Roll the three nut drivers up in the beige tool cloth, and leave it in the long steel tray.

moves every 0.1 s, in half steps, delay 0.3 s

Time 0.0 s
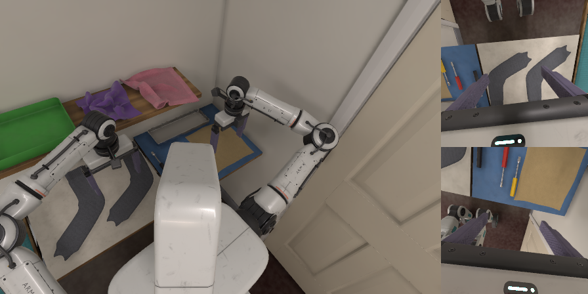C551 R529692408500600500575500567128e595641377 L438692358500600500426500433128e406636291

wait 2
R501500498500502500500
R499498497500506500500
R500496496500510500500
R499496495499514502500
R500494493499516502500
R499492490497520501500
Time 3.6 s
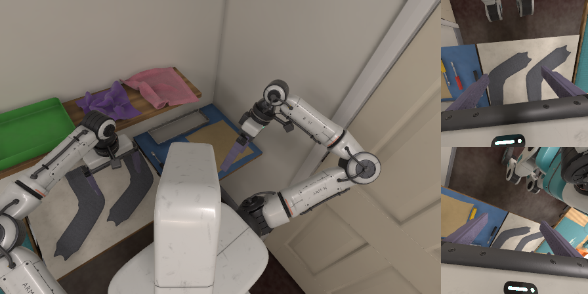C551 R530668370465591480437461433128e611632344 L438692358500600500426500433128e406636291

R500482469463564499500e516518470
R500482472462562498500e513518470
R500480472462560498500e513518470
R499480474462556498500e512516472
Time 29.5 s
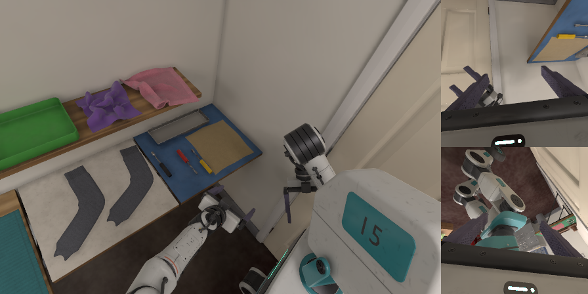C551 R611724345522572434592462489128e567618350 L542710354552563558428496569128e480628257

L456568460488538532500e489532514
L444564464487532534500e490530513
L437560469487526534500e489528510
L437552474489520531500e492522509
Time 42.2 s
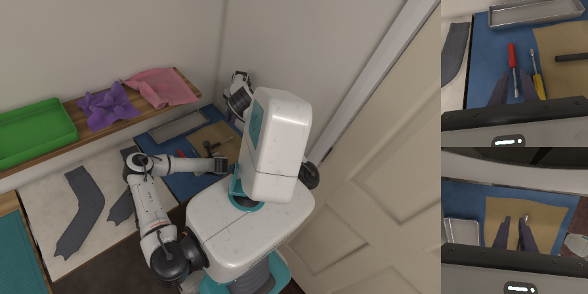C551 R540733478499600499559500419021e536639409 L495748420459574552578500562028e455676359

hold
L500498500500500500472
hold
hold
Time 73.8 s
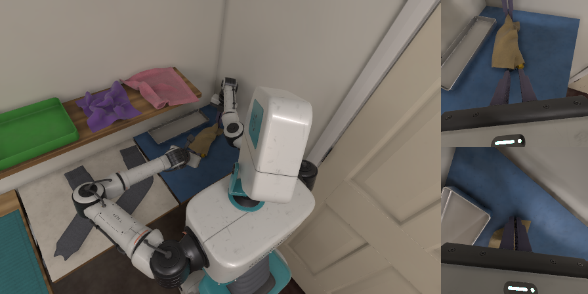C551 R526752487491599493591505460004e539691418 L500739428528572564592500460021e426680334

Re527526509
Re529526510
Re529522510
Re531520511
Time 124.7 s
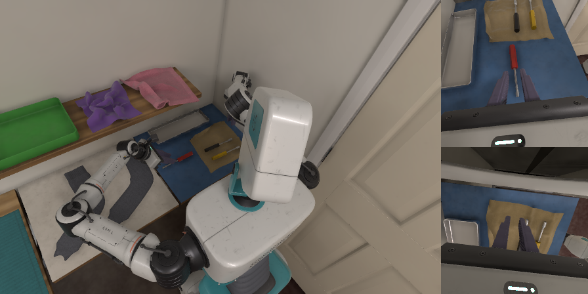C551 R542733479500600500559501419021e533641408 L473743422553574541562500421028e420683321

L507538509
L504524505
hold
L500500500
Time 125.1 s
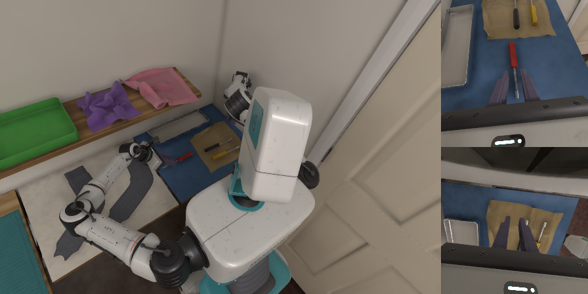C551 R542733479500600500559501419021e533641408 L474750423553574541562500421028e422687324

L500500500500500500472
hold
hold
hold
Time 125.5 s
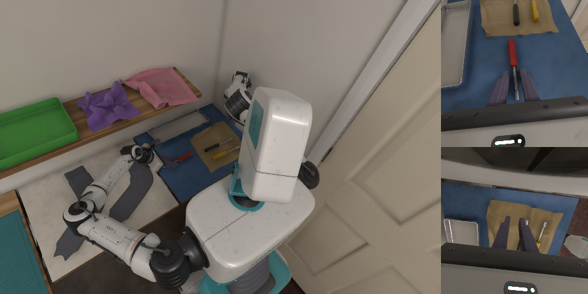C551 R542733479500600500559501419021e533641408 L475752423553574541562500421028e422688324

hold
hold
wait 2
L515466507
L533440515500502500500
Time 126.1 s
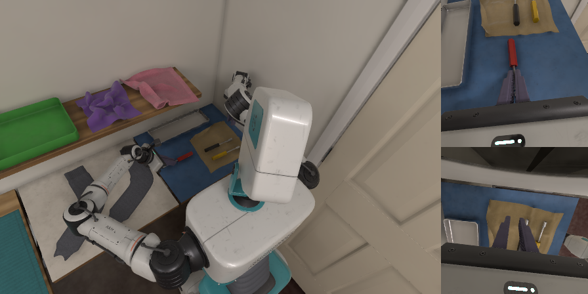C551 R542733479500600500559501419021e533641408 L475752423553574541562500421005e422688324

L559454526
L583484536500504500500
L594498542501504498500
L594500542501504498500e545494564
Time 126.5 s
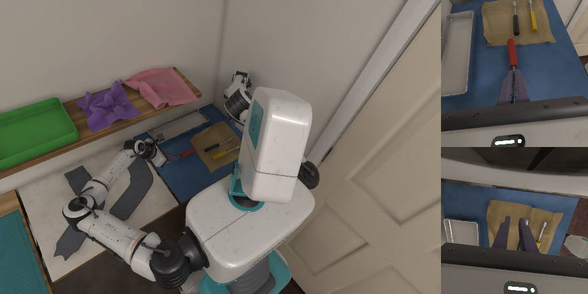C551 R542733478500600500559501419021e533641408 L482744426553575540561500421005e423683328

L591500543502504501500
L591500543
L592500541500502500500
L592500541501504498500
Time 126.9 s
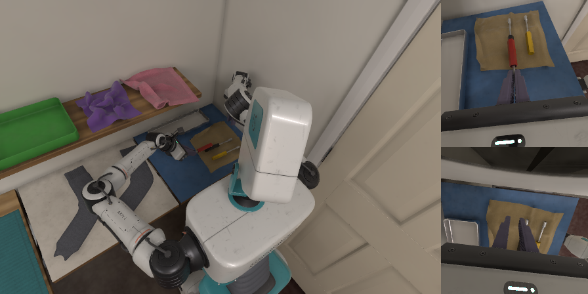C551 R542733479500600500559501419021e533641408 L502744435554575539558500419005e434682342

L589506539
L577514535502502501500
L546530521
L516544508501500498511
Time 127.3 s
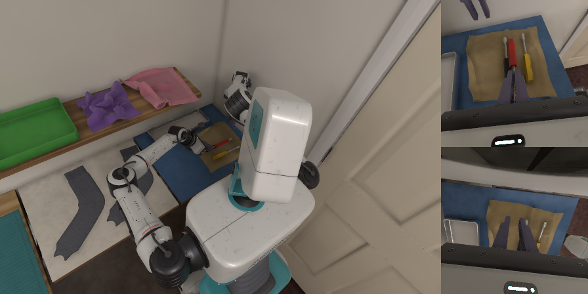C551 R542733479500600500559501419021e533641408 L523745444556574537556499417005e448683354

L499534502501500498500
hold
L500502500
hold
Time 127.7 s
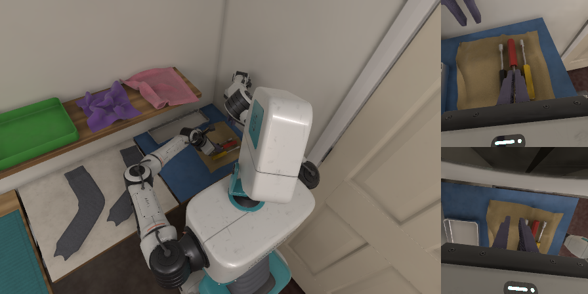C551 R541733479500600500559500419021e533641408 L529752447556574537555500417005e455688357

hold
hold
hold
hold
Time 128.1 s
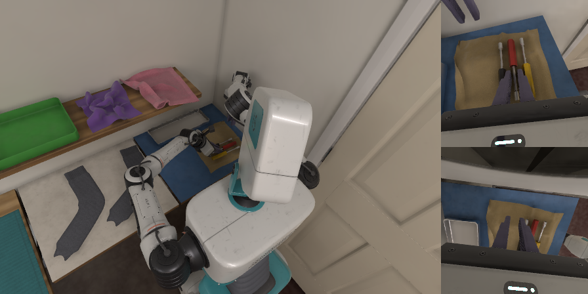C551 R542733479500600500559501419021e533641408 L529752447556574537555500417016e455688357

R517514471497500501500 L495478490
R532528442496502502500 L491458480
R537532431497504505500e494478475 L489462468500500500503
R538532432497504505500e500476481 L492480455
R540534433495502504500e501480487 L495494446
R538532432495502504500e502484489 L495502441500500500504
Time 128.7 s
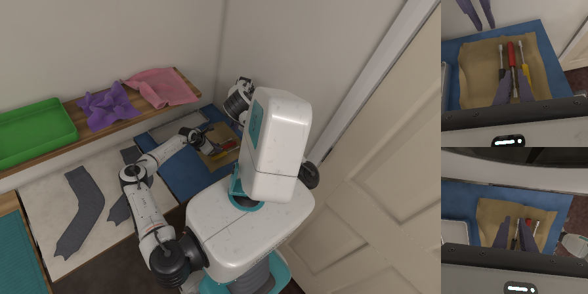C551 R547738469497600499558500418021e532638404 L527746443555574537556500417016e449684355

R538532432495502504500e504486493 L495506439
R535530437496502502500e507486497 L494506443
R521518461497502501500 L497504466
R507506488 L500502488
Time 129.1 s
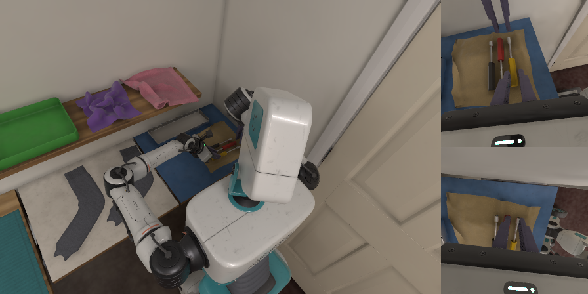C551 R556746452493600496556500417021e533634402 L525746429555574538556501417021e440680349

R501502498
hold
R501502498 L500502500
R503518495 L502518497
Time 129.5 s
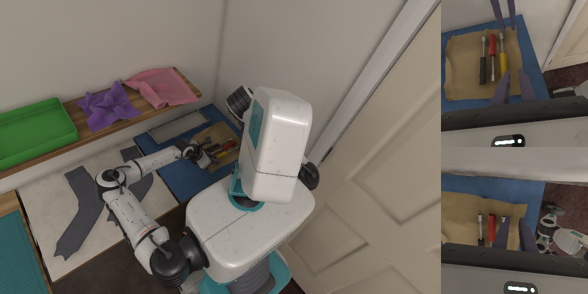C551 R558748449493600495556500417021e533633402 L525746426555574538556500417021e438679347

R508532491 L505534491
R507532492 L504534493
R502524497 L502524497
L501512498
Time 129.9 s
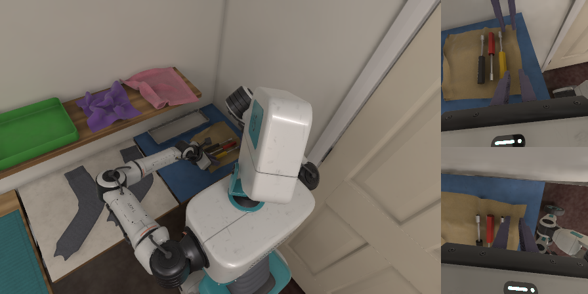C551 R559752447493600495556499417021e533635403 L526750425555574537556500417021e438681347

R500506500
R500506500
hold
R500506500500500500494 L500506500497500501494
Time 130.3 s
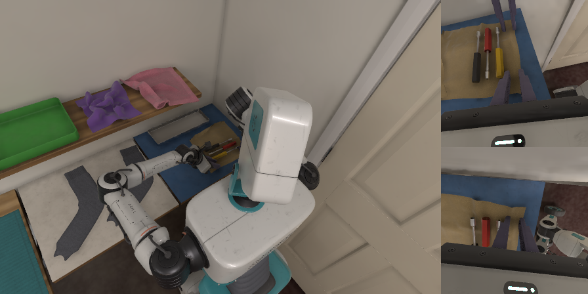C551 R559754447493600495556500417021e533636404 L526752424556574538556501417021e438683347

L500508500
R499506502499500502490 L499508502500500500490
R498506503497500501490 L499508502500500500490
R498506503498500499490 L496508502499500502495
R498506503500500500494 L496508502499500502495
R498506503500500500494 L496508502499500502495
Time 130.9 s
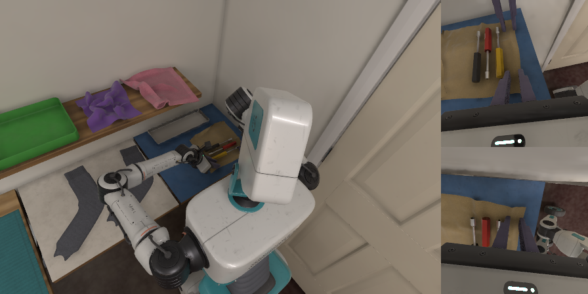C551 R559754447493600495556500417016e533636405 L526752425556574538556500417011e438683347

R496506502500500500494 L496508502
R495506504 L496508502
L496508502499500502495
R499506502
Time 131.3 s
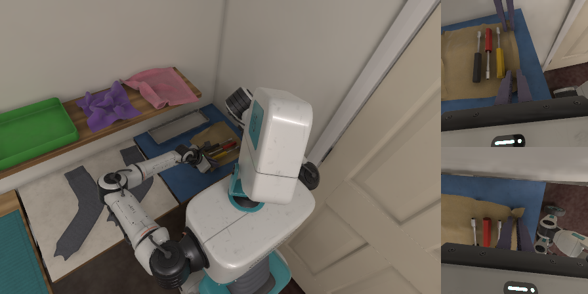C551 R559754448494600495556499417011e533636404 L526752425556574538556500417002e438683347

hold
hold
hold
hold
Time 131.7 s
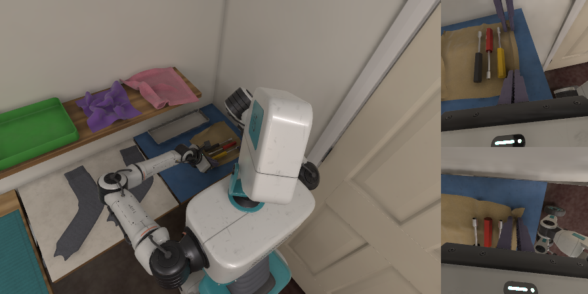C551 R558754448494600495556500417002e533636404 L525752425556574538556500417002e438683347

R495480509 L492482509
R485458521e503482488 L483458520
R471458541 L471458541
R462476556 L461476558
R459494561502500497500 L458494563
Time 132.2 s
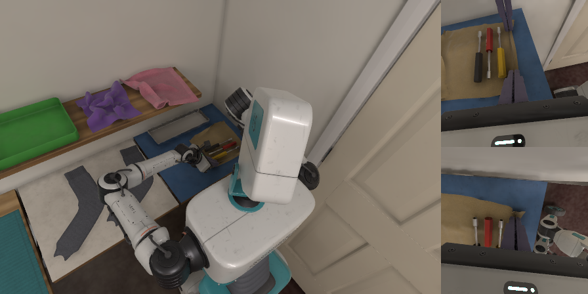C551 R558751449493600495556499417002e533635403 L524750427556574538556500417002e438681347

R462504556 L461502558500500500500
R466508549504500498500e499526518 L466508549
R474510540503500499522e503520518 L473510542500500500522
R484508523e503512511 L484508523
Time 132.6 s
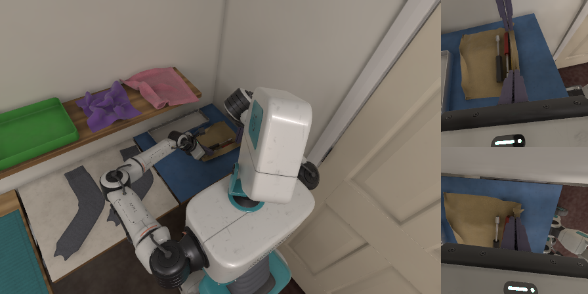C551 R549747461495600495556499417002e531640405 L516745439556574537555500417002e442684350

R495502509 L495500509502498501500
hold
hold
R500500500
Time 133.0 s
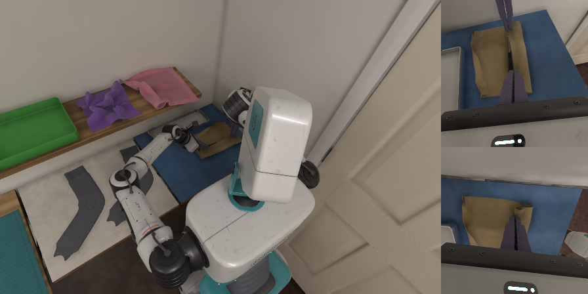C551 R545748468496600496556499417002e532643408 L512747446556574536555499416016e446686352

hold
hold
hold
R488502516 L488500516
R478504533 L475500534
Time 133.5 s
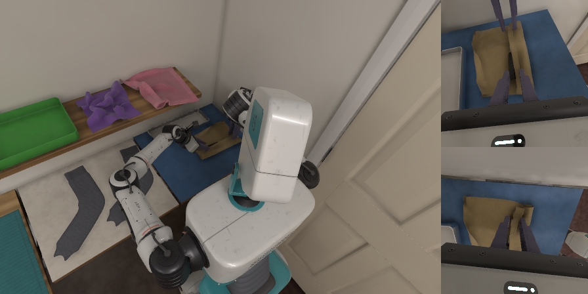C551 R545748468495600497556500417024e532643408 L512747446556574537556500417024e446686352

R475508538 L474504540
R474506540502500501500 L476506539500498500503
R467500548510500506500e510510515 L474504540501488498500
R461494558521500512504e508498507 L470500543505476496508
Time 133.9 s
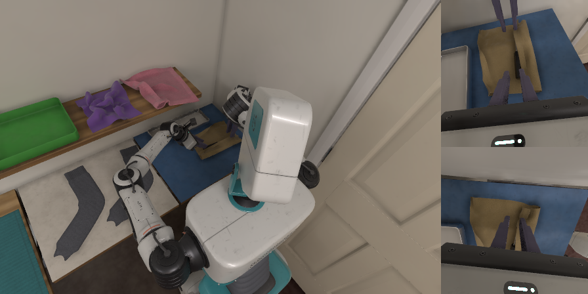C551 R540749475496600496556499417024e533647411 L507747453556574537556500417024e450687355

R455486564529502517500e504488500 L470496543507466492500
R456484562533502520500e505482499 L472494539507462492500
R474488540522500513500e505484499 L483494525505474496500
R492496514e502496501 L494496510503490499500
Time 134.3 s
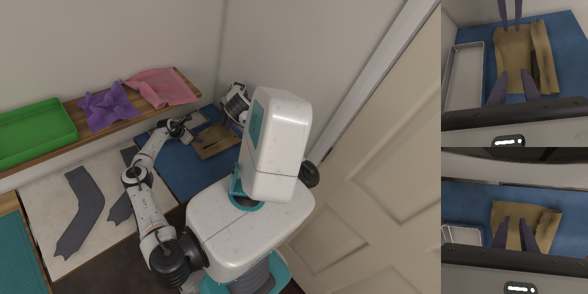C551 R532747488486598513554518418028e534647413 L501747462550571550571499429032e453688356

hold
hold
hold
hold
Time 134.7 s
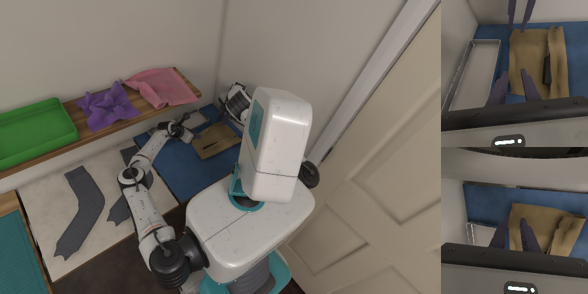C551 R529746491482597519554526420028e535646412 L499746464547569555576500435032e451687355

R526494476496500495505 L512494472499508502503
R553488450491500492508 L526486445497518505504
R562488439487500487500 L531484432495522504500
R559494440484500484500e491486480 L532490431495522504500
R559500440482502480500e490494485 L532500431495522504500
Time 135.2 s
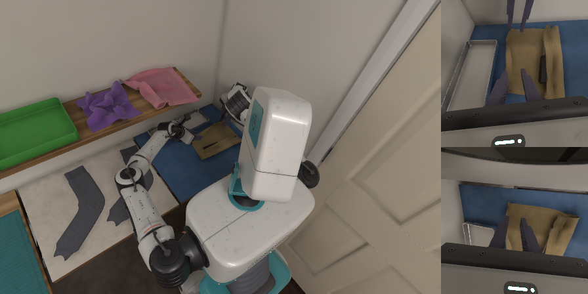C551 R537745484486598515554520419028e534643410 L503744457550571550570501429032e447685353

R557502443480502479500e488504488 L530504434495520504500
R537502466486500485500e491508495 L520502458496512502500
R512502488
L500500500498502499500
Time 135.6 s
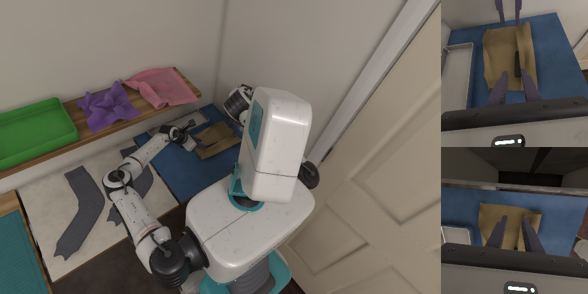C551 R549745472500600502555502417036e532641407 L509744442554574540559501419032e441683349

hold
hold
hold
R500512500 L499516497
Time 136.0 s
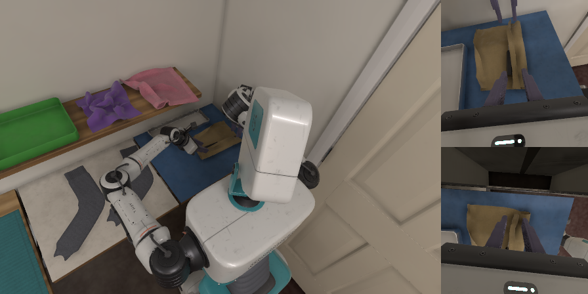C551 R549745471501600501556500417036e531642406 L509744442554574539558500419036e440683348

R500524500 L498530496
R500530500 L498536496
R500528500500500500488 L497532498500500500488
R499516502 L497518501
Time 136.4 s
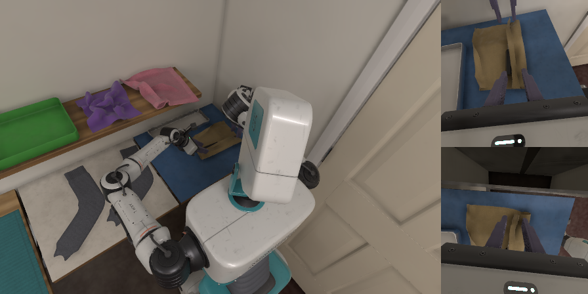C551 R549748471501600501556500417036e531643407 L509748441555574539558500419036e440685348

R499506502500500500474 L497506501500500500474
R498500503 L498500503
R498498503500500500464 L493498508500500500490
R497496505 L494494510500500500495
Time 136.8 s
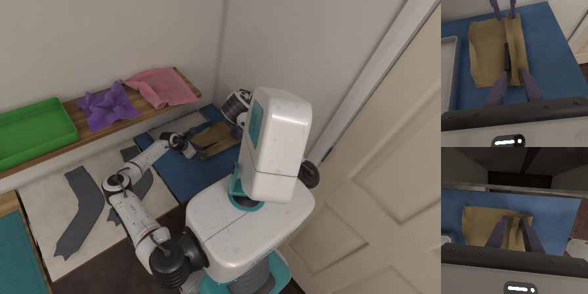C551 R549751471501600501556500417036e531646408 L509751441555574539558500419020e441687348

R497494505 L492492509500500500495
R498494503 L493492508
R498494503 L493494508
R496494502 L497496505
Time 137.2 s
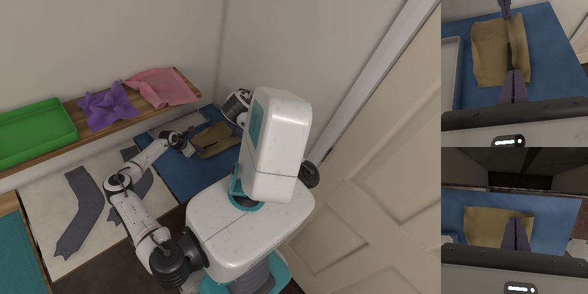C551 R548750472501600501556500417002e531646408 L507750443555574539558500419003e442687349

R496496502 L498496503
hold
hold
hold
